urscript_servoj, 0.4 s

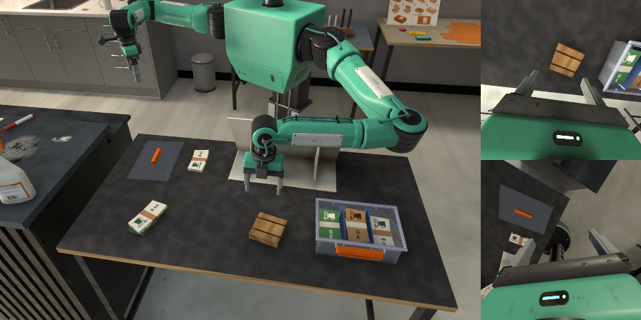R joints 92 83 -81 125 -84 99 -115, 423 -417 324, 0 -1 -100, -39 -92 1, 110. L joints 65 61 -71 115 76 -92 80, 517 315 185, 2 2 -100, -47 88 1, 86. Torso joints 788. Base. Camera 1097 735 893, -58 -51 -64, -64 76 -2
servoj([1.6006, 1.4556, -1.4071, 2.1799, -1.4662, 1.7333, -2.0072]) # right
rq_move(0) # right
servoj([1.1329, 1.0575, -1.2336, 2.0000, 1.3308, -1.6130, 1.3916]) # left
rq_move(56) # left
set_torso([0.788])
set_base([0.000, 0.000, 0.0000])

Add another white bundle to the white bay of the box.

servoj([1.6010, 1.4579, -1.4067, 2.1820, -1.4654, 1.7329, -2.0076]) # right
servoj([1.1621, 0.7560, -1.3210, 1.8548, 1.1829, -1.6014, 1.4291]) # left
set_base([0.000, 0.000, 0.0007])
